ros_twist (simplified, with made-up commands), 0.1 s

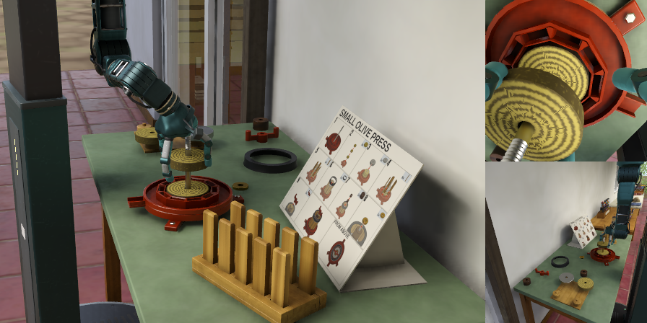R 156 -283 129, 14 13 -98, -94 34 -9, 106, tips 0 -66 152, 48 28 152, -54 31 152. Base. Camera -460 -1731 723, 45 82 -35, 88 -47 3

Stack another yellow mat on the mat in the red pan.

twist: {linear: {x: 0.000, y: 0.000, z: -0.164}, angular: {x: 0.00, y: 0.00, z: 0.00}}
gripper: {position: 0.091}
thumb: {thumb_x: 0.000, thumb_y: 0.000, thumb_z: 0.000}
index: {index_x: 0.000, index_y: 0.000, index_z: 0.000}
middle: {middle_x: 0.000, middle_y: 0.000, middle_z: 0.000}
cmd_vel: {linear: {x: 0.000, y: 0.000}, angular: {z: 0.00}}
